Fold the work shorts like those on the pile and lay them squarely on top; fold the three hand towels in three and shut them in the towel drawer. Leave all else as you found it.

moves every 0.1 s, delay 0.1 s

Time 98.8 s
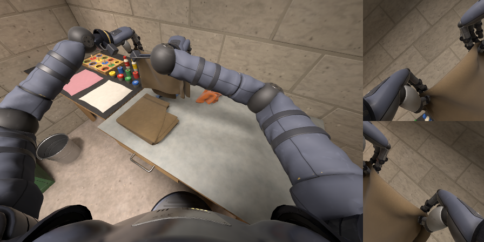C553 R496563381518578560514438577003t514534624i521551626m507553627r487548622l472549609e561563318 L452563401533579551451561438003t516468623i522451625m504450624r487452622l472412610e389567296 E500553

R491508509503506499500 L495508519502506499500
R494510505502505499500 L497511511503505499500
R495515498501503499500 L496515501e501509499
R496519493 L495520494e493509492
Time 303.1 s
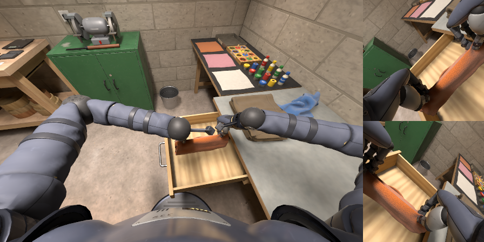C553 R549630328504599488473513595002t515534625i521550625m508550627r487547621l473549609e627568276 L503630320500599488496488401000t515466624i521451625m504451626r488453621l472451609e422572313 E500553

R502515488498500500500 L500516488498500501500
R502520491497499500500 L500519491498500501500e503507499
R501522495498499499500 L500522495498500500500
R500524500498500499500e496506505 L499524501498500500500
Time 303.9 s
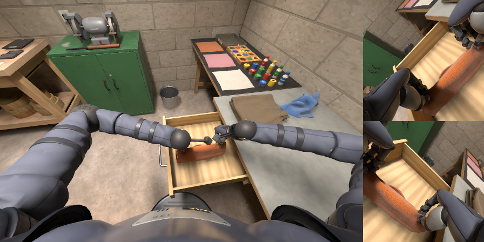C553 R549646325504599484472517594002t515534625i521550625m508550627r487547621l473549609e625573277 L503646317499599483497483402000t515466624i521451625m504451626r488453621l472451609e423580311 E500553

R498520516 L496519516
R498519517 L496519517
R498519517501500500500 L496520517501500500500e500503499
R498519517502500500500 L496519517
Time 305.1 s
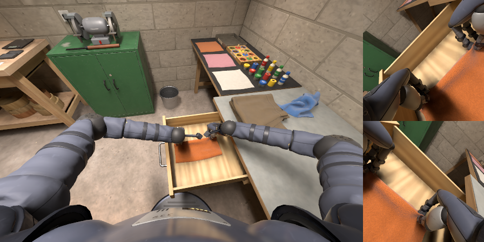C553 R545668347502600491472509596002t515534625i521550625m508551627r487547621l473549609e612586287 L499668340499600491497491400000t515465624i521451625m504451626r488453621l472451609e424588308 E500553

R499506510503500501500 L496507510503500500500
R499503506 L497504505502500500500
R500502502501500500500
L499502501
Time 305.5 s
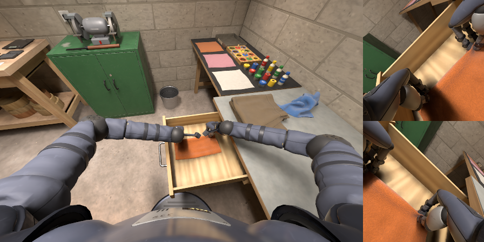C553 R544670351501600494472506596002t515534625i521550626m508551627r487547621l473549609e611587288 L499670344500600494497494400000t515465624i521451625m504451626r488453621l472451609e424588308 E500553

Le500498501
hold
hold
hold
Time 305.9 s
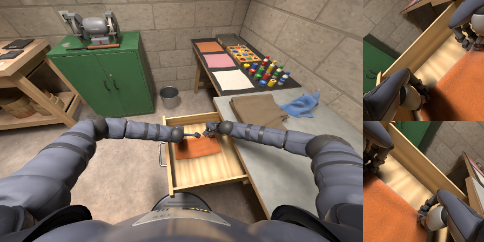C553 R544670351501600495472505596002t515534625i521550626m508551627r487547621l473549609e611587287 L499670344500600494497494400000t515465624i521451625m504451626r488453621l472451609e425588308 E500553

Rt504535484 Lt504467485
Rt502524490i499491496m496495496r500506501l498506502 Lt503477491i499509496m500503497r499493501l499494501
Rt500502498i500511501m496509499r499517501l498518502 Lt501499499i500491501m499486501r499484501l498484501
Rt500486500i500520500m498519499r499525500l500520501 Lt500514501i500480501m500475501r500473502l499477500
Rt500482500i500519500m499522500r500518500l500518499 Lt500518501i499478499m500482499r500482500l501479499
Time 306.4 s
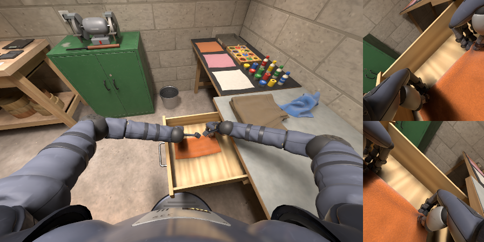C553 R545671351501600495472505596007t515535624i521557626m505557626r486559622l471561611e611587287 L499670344500600495497494400006t515465624i521444626m504442627r487442622l471440610e425588308 E500553

Rt500483500i500516498m499515499r501511499l501510499 Lt500519500i500483498m500488498r501492499l502488499
Rt500489499i500507499m499506499l501507499 Lt500513499i500493499r501496498
Ri500502500 Lt500509499m500498500
Ll500499500
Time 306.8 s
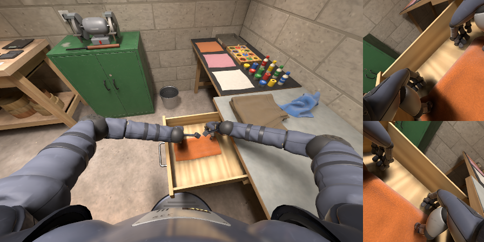C553 R545671351501600495472505596044t515516624i521575625m504575625r487574621l472576610e611587287 L498671344500600495497495400044t515484624i521425625m504426625r488427622l472424609e425588308 E500553

Rt500502501 L500500500t500502500
Rt500504501 Lt500499501
Rt500504501 Lt500498501
Rt500503500 L500500500t499497501
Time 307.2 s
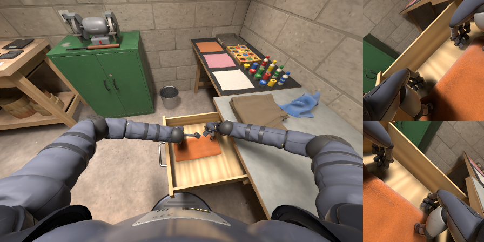C553 R545671351501600495472505596042t515517624i521575626m504575625r487574621l472577609e611587287 L498671344500600495497495400046t515486624i521425625m504426626r488425621l472423609e425588308 E500553

Lt499496500
Lt499496500
Rt500501500 Lt500496500
hold
Rt499501500 Lt500497500
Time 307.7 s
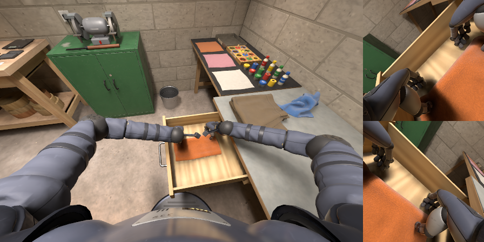C553 R545671351501600495472505596041t515519624i521575626m504575625r487574621l472577609e611587287 L498671344500600495497495400042t515482624i521425625m504426626r488425621l472423609e425588308 E500553

R500495501 L500495500
R500482501502500500500 L501482500502500500500t500498500
R501470500 L501471499
R501466498502500500500 L501466497502500500500t500501500e494483506
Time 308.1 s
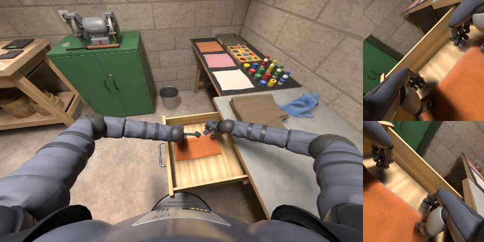C553 R545666351501600496472504596040t515520624i521575626m504575625r487574621l472577609e612586287 L499666343500600496497496400039t515480624i521425625m504426626r488425621l472423609e424587308 E500553

R501466496502500500500 L501466495502500500500e494482506
R501467493 L501467493e495483505
R501467491501500501500 L501467491501500500500e495484504
R502467488501500501500 L502467488501500500500
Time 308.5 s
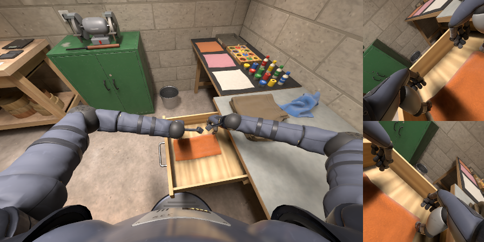C553 R545649349501600499472501596040t514520624i521575626m504575625r487575621l472577609e618579284 L499649341500600499497499400040t515481624i521425625m504426626r488425621l472423609e421578311 E500553

R502472488501500500500t501500500 L502472488501500500500
R501485493 L501485493
hold
L500501501500500500500
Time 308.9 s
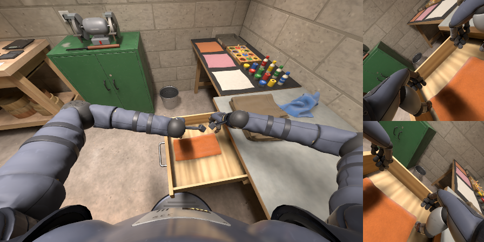C553 R546642346501600500472500596040t515520624i521575626m504575625r487575621l472577609e621576282 L500642338500600500497500400040t515481624i521425625m504426626r488425621l472423609e420575312 E500553

hold
hold
R500492499t500498500i500502500m500502500r500502500l500502500 L493492498500501500500t500502500i500498500m500498500r500498500l500498500
R500484499e504490500 L485484496500502500500
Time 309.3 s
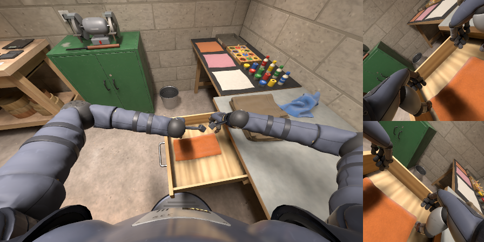C553 R546642346501600500472500596040t515520624i521575626m504575625r487575621l472577609e621576282 L499642338500600500497500400040t515481624i521425625m504426626r488425621l472423609e420575312 E500553

R501475498t500498500e506486499 L476475494500503500500i500499500
R502469496e507485497 L469470492500504500500
R504464493500500501500e508483494 L464465490500505500500
R505462491 L463462490500505500500
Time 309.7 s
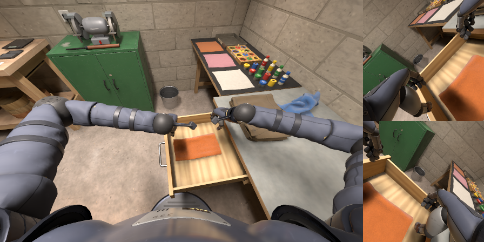C553 R547629344500600500472500596044t515518624i521576626m504577625r487576621l472579609e624569281 L486629334500600501491501400044t514482624i521424625m504424626r488423621l472421609e404566307 E500553

R506461490500499500500 L462461490500505500500e456471475
R508461490 L461461491499506501500e456470470
R512461488500498500500 L460462491499506501500e457474464
R515463485500497500500 L460462491499506500500
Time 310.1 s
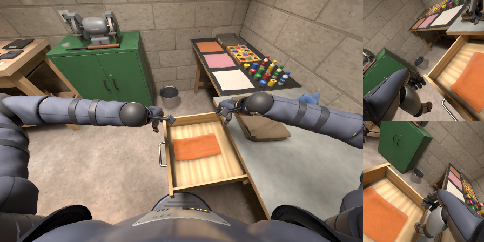C553 R550612339500600501470499595044t515518624i521576626m504577625r487576621l472579609e629561275 L470612330500600500483500402044t514483624i521424625m504424626r488423621l472421609e385554294 E500553

R518465483499497500500 L462465491500506500500
R519468483499498500500 L466467492500505500500
R517474486500498500500 L473474494500504500500
R513481490 L480481496499503500500
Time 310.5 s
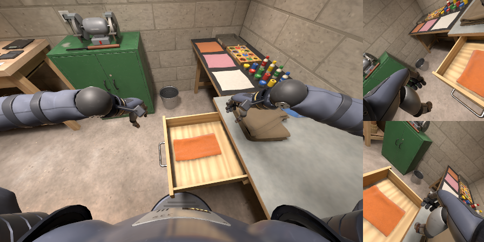C553 R557600333500600501467499595044t515518624i521576626m504577625r487576621l472579609e633556267 L456600327500600501476501403044t514483624i521424625m504424626r488423621l472421609e374549280 E500553

R508490494 L489490499
hold
hold
hold
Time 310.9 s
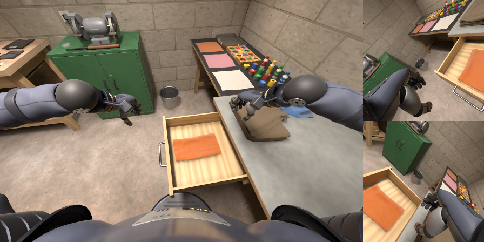C553 R560596331500600501466499594044t515518624i521576626m504577625r487576621l472579609e635554262 L452596327500600500474500403044t514483624i521424625m504424626r488423621l472421609e370548273 E500553

hold
B500500497
B500500490
B500500482
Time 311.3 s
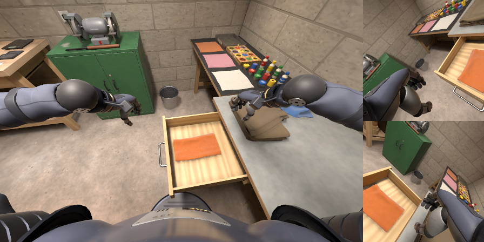C553 R560596331500600500466500594044t515518624i521576626m504577625r487576621l472579609e635554263 L453596327500600500474500403044t514483624i521424625m504424626r488423621l472421609e370548273 E500553

B500500475
B500500469
L501500500 B500500462
L501500500501501500500 B500500456
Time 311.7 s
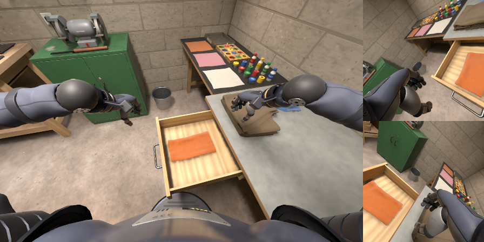C553 R560596331500600500466500594044t515518624i521576626m504577625r487576621l472579609e634554264 L453596327500600500474500403044t514483624i521424625m504424626r488423621l472421609e369548271 E500553

R501500500 B500500450
L501500500500500500500 B500500445
R501500499 B500500439
B500500434
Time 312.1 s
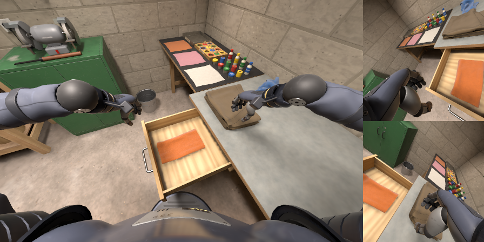C553 R560596331500600500467500594044t515518624i521576626m504577625r487576621l472579609e634554265 L453596327500600500474500404044t514483624i521424625m504424626r488423621l472421609e369548270 E500553

B500500430
B500500426
B500500423
B500500420
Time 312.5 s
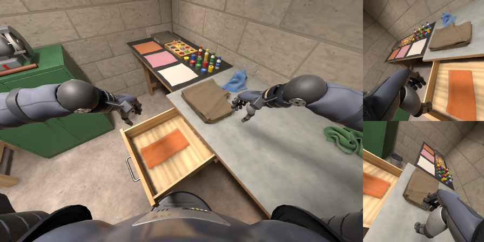C553 R560596331500600500467500594044t515518624i521576626m504577625r487576621l472579609e634554266 L453596327500600500474500404044t514483624i521424625m504424626r488423621l472421609e369548270 E500553

B500500418
R501500499 B500500415
B500500414
B500500414
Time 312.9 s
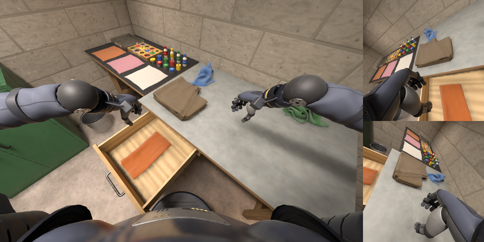C553 R560596331500600500467500594044t515518624i521576626m504577625r487576621l472579609e634554266 L453596327500600500474500404044t514483624i521424625m504424626r488423621l472421609e369548269 E500553

B500500414
B500500414
B500500415
B500500418
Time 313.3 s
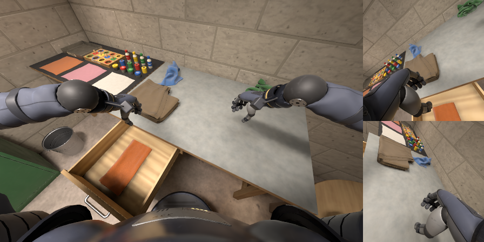C553 R560596331500600500467500594044t515518624i521576626m504577625r487576621l472579609e635554261 L453596327500600500474500404044t514483624i521424625m504424626r488423621l472421609e370548273 E500553

B500500420
B500500423
B500500426
B500500431
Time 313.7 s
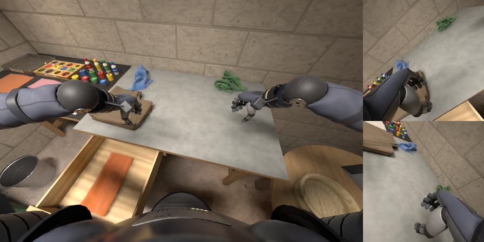C553 R560596331500600500467500594044t515518624i521576626m504577625r487576621l472579609e635554261 L453596327500600500474500404044t514483624i521424625m504424626r488423621l472421609e370548273 E500553

R499500500 B500500435
B500500440
B500500445
B500500452
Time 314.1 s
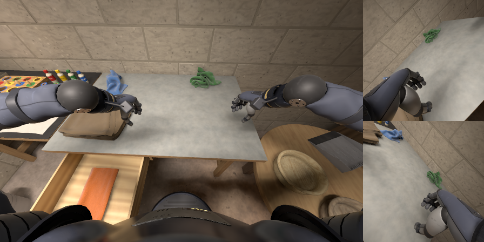C553 R560596331500600500466499594044t515518624i521576626m504577625r487576621l472579609e634554264 L453596327500600500474500404044t514483624i521424625m504424626r488423621l472421609e369548271 E500553

B500500458
B500500464
R499499501 B500500470
L499500499 B500500477
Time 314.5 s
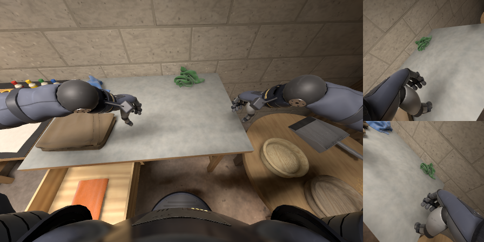C553 R560596331500600500466499594044t515518624i521576626m504577625r487576621l472579609e635554262 L453596327500600500474500404044t514483624i521424625m504424626r488423621l472421609e370548273 E500553

B500500484
R499500500 B500500491
L499500500
hold
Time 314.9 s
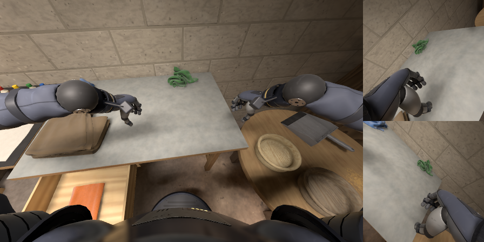C553 R560596331500600501466499594044t515518624i521576626m504577625r487576621l472579609e635554262 L453596327500600500474500404044t514483624i521424625m504424626r488423621l472421609e370548273 E500553

hold
hold
hold
B509500500
B523500500
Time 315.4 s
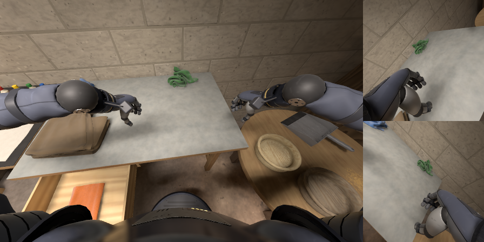C553 R560596331500600500466500594044t515518624i521576626m504577625r487576621l472579609e635555262 L453596327500600500474500404044t514483624i521424625m504424626r488423621l472421609e370548273 E500553

B536500500
B540500500
B534500500
B519500500
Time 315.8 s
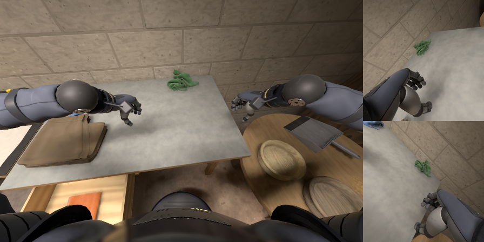C553 R560596331500600500467500594044t515518624i521576626m504577625r487576621l472579609e635554262 L453596327500600500474500404044t514483624i521424625m504424626r488423621l472421609e370548272 E500553

B507500505
B504500518
R499498497 B507500535
L498502503 B511501550
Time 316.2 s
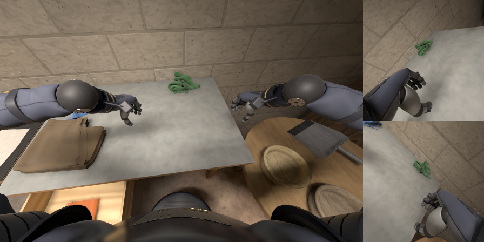C553 R560596332500600501467499594044t515518624i521576626m504577625r487576621l472579609e634555267 L452596327500600501474501404044t514483624i521424625m504424626r488423621l472421609e369548273 E500553

B515501561
R498500502 L498501501 B517501568
B517501570
B516501569
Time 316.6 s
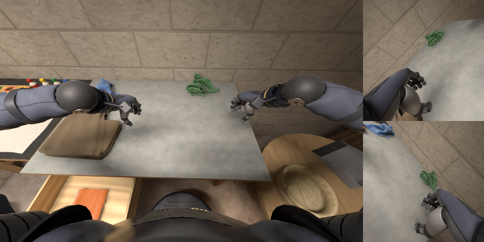C553 R560596331500600500466500594044t515518624i521576626m504577625r487576621l472579609e635555262 L452596326500600500474500404044t514483624i521424625m504424626r488423621l472421609e370548272 E500553

B515501563
B513501554
B510501540
R501500498 B506500524
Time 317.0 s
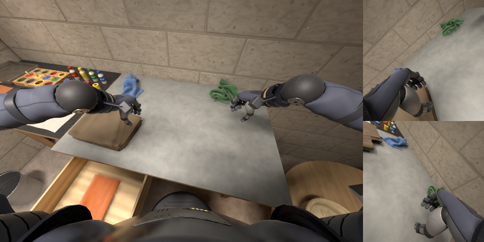C553 R560596331500600500466500594044t515518624i521576626m504577625r487576621l472579609e635555262 L452596327500600500474500404044t514483624i521424625m504424626r488423621l472421609e370548272 E500553

hold
R502500498 L503499499
hold
R501500500
